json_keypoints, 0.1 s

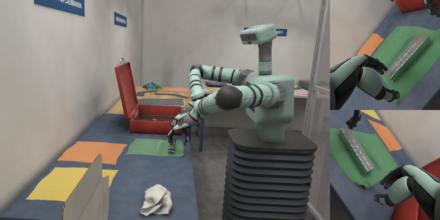R 449 -26 56, 0 1 -100, 97 23 0, 24, tips 12 21 104, 18 58 105, 3 58 105. L 453 170 57, 1 0 -100, -99 11 -1, 54, tips 12 -6 105, 18 -72 106, 4 -73 105. Base. Camera 457 1514 528, 5 -97 -23, -100 -6 4
{"right": {"points": [448.5, -27.1, 175.8, 427.3, -31.6, 55.7, 470.1, -21.4, 55.9], "thumb": [12.2, 21.4, 104.4], "index": [17.7, 58.3, 105.1], "middle": [3.3, 57.7, 105.3]}, "left": {"points": [451.6, 170.0, 177.3, 416.7, 174.3, 56.8, 489.8, 166.2, 57.8], "thumb": [12.5, -6.3, 104.6], "index": [17.7, -72.5, 105.6], "middle": [3.5, -72.5, 105.0]}, "base": [0.0, 0.0, 0.000]}

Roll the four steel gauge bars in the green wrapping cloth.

{"right": {"points": [452.1, -47.9, 188.9, 430.7, -52.6, 68.9, 473.4, -42.4, 68.9], "thumb": [12.3, 21.5, 104.6], "index": [17.7, 57.8, 105.1], "middle": [3.2, 57.6, 105.4]}, "left": {"points": [461.4, 142.2, 176.0, 421.8, 145.8, 55.6, 503.1, 139.3, 56.3], "thumb": [12.5, -1.1, 104.6], "index": [17.7, -77.3, 105.7], "middle": [3.5, -77.4, 105.0]}, "base": [-0.1, -0.1, 0.000]}
